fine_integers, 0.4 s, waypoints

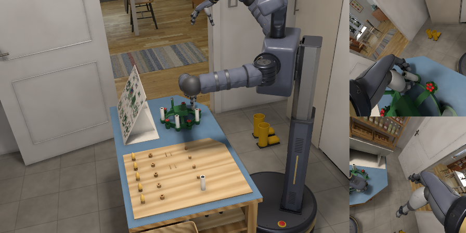R 481 -167 481, 0 0 -100, 100 0 0, 96, tips 15 -12 123, 21 106 124, 4 106 125, -13 107 122, -28 104 102. L 496 21 76, 0 0 -100, -17 99 0, 31, tips 15 -23 125, 24 -69 126, 6 -70 125, -10 -41 65, -21 -39 59. Base. Camera -154 1746 1161, 35 -77 -54, -93 -36 -8
48111,-16668,48056,-22209,-22211,-2,9600,1494,-1204,12306,2111,10564,12424,395,10632,12533,-1254,10667,12163,-2814,10435,10223,49623,2146,7604,-2696,31270,60,3122,1508,-2346,12460,2376,-6928,12567,650,-7009,12533,-977,-4124,6455,-2102,-3936,5937,0,0,0

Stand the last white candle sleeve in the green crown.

48088,-16754,48046,-22211,-22207,0,9600,1492,-1201,12307,2112,10562,12425,393,10631,12533,-1256,10666,12164,-2815,10434,10224,49648,2140,9582,-2698,31347,-80,3246,1433,-2330,12459,2375,-6949,12571,653,-7017,12529,-977,-4012,6610,-2069,-3947,5954,-20,-1,2
